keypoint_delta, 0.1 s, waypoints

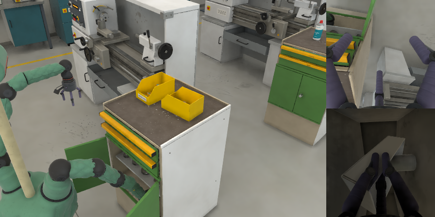R 70 1609 1418, 91 2 41, 19 87 -46, 7. L -582 967 1551, 0 100 0, -98 0 19, 102. Camera 1707, -1 55 83, 100 1 0

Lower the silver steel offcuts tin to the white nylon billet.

R490497495501505496499493504 L499500500501499500501499500
